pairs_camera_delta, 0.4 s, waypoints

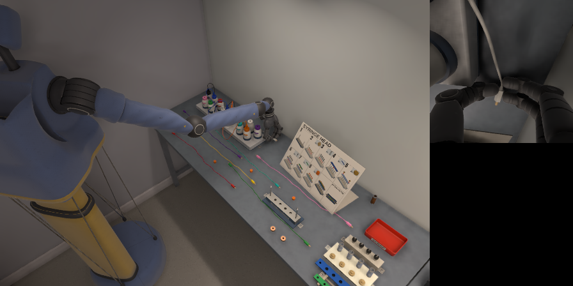R 385 -30 1964, 25 80 55, 76 -51 40, 5, tips 0 -16 159, 15 11 160, -15 13 161. Base. Camera 1402, -10 -71 -70

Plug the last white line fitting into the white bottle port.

position x=+0 y=+0 z=+0 grip=-5 thumb thumb_x=+0 thumb_y=+21 thumb_z=-14 index index_x=+0 index_y=-16 index_z=-10 middle middle_x=+0 middle_y=-18 middle_z=-10 | base forward=+0 left=+0 turn_left=+0.0
